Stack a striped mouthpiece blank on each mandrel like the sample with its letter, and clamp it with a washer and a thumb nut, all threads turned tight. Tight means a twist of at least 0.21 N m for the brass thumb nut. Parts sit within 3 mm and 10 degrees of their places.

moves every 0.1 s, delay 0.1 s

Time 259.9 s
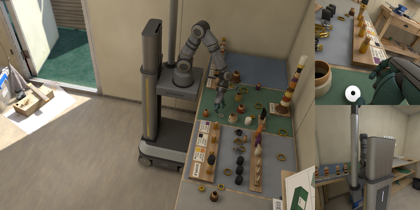C545 R597820562524594476430500428026t513513591i513566592m505537562e562717626

hold
hold
R505512495
R508523491
R509528490
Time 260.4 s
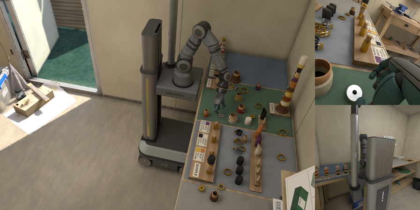C545 R598822561524594476430500428026t513513591i513566592m505537562e564718625

R506523493500501500500t500503500i500497500
R503515497t501505500i501495500
R501507499i501495500
Ri500495500
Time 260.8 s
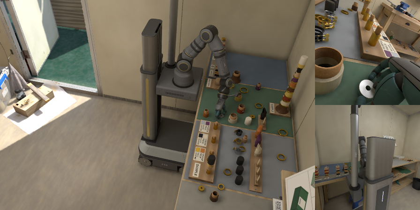C545 R600830559524594476430500429022t514516591i514563592m505537562e574722623

R500501499i500495500
R500501499t500501500i501495500
Rt500502500i501495500
Rt499501499i500499499
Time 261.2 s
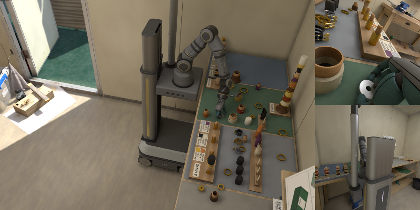C545 R600830559524594476430500429018t514517591i514557592m505537562e574723623

R500499500t499503499i500498499m500500498
R500488500t500506498i501495497m500500497
R500474502500499500500t500505499i501495498
R501460511500498500500t501505499i501494498m500500497
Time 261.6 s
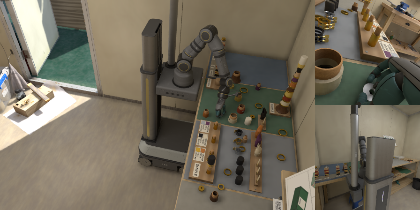C545 R600828559524594476430500429012t514521589i515554590m506537560e573722623

R502453523500495500500t500504500i500496500m500500497
R503459530500494499500t501502501i500499502m500500503
R502476521t500502501i500498502
Rt500503501i500497502
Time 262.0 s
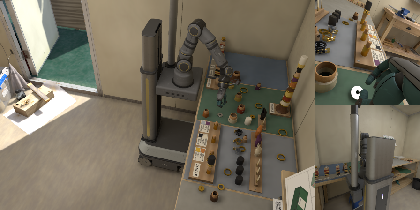C545 R600813567527594477434501425006t515525590i515550591m506537560e557716627

R501500501t500504501i500496501
Rt500504500i500495500
Rt500504500i501495500
R500499499t500501500i500498500
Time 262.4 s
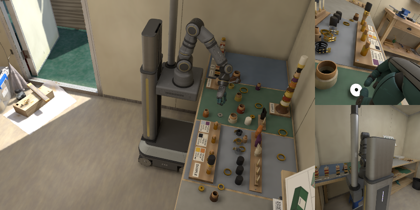C545 R601812568527594478434501424000t515529591i516546592m506537562e554715628

R499498498501501501500t500494500i499510500
R496497496502502503500t499488500i498516500
R493503492504503505500t499484500i498519499
R489512488506503507500t499489501
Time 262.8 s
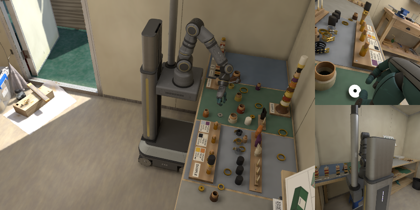C545 R600811567524595479433500425012t514522591i514556592m506537562e554715628

R489520488506503507500t499493500
R492523491505503506500
R496519495503502504500
hold
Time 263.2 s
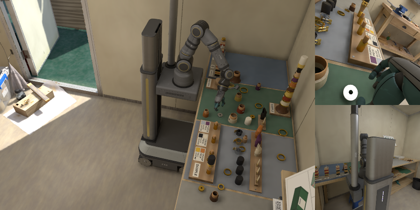C545 R596818564516598485430500428025t513513591i513565591m506537562e561717626

hold
hold
R504512496
R508523492
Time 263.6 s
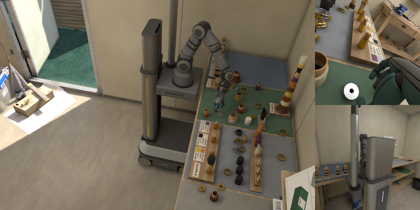C545 R595820564515598485430500428026t513513591i513565591m506537562e563718625

R508528491
R506524494t500503500i500498501
R503515497t500505500i500495501
hold
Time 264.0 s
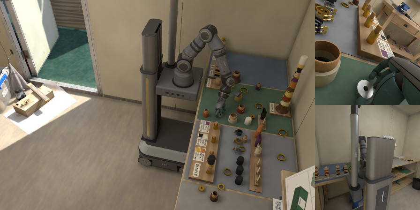C545 R598829561515598485430500428024t513514591i513564592m506537562e573722623

R500502499t501503500i501495500
Ri501495500
Ri501495500
Rt500498500i500499500
R501501500t500501499i500498498m500500499
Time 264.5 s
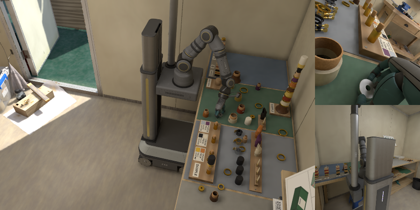C545 R598830561515598485430500428018t514517591i514558592m506537562e574723622

R501499500t500504499i500496498m500500497
R501488500t500505499
R500474502t500506499i501494499m500500497
R501460511500499500500m500500497
